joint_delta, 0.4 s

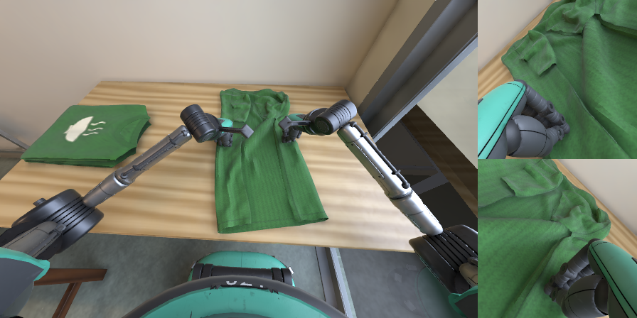R joints 34 36 -31 113 30 -76 29, 534 -141 823, 2 6 -100, 98 21 3, 0, tips 13 48 122, 22 48 125, 3 47 125, -12 47 122, -27 49 109. L joints 42 33 -48 116 22 -81 46, 506 65 821, 2 -5 -100, -99 16 -3, 0, tips 14 -50 122, 22 -50 125, 4 -49 126, -12 -47 122, -28 -49 109. Torso joints 211. Base. Head 3 46. Camera 149 4 1248, 57 4 -82, 5 -100 -1

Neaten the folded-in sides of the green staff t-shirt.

R493501499500496507501500t508533478i496477487m502489493r500500500l500500500 L495501498497496507501500t507467479i498522489m502515491r500500500l500500500 B500500500
